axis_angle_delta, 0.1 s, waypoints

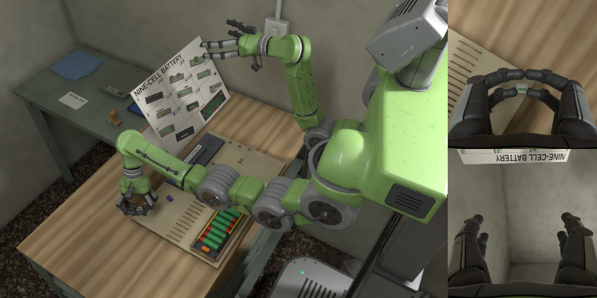R 613 -181 458, 98 0 -18, 0 100 0, 126, tips 18 -74 147, 18 74 147, -18 74 147, -18 -74 147. L 639 277 59, -17 30 -94, 87 49 0, 0, tips 18 10 128, 18 -5 127, -18 -15 131, -18 15 131. Base. Camera 51 703 1120, 35 -57 -75, -85 -52 0

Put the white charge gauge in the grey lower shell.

right position: 0.0 0.0 0.0
left position: -1.6 -1.7 1.0; rotation: -0.44 0.76 0.48 0.6; gripper: 0.0; thumb: 0.0 0.0 0.0; index: 0.0 0.0 0.0; middle: 0.0 0.9 -0.4; ring: 0.0 -0.9 -0.4
base: 0.0 0.0 0.0
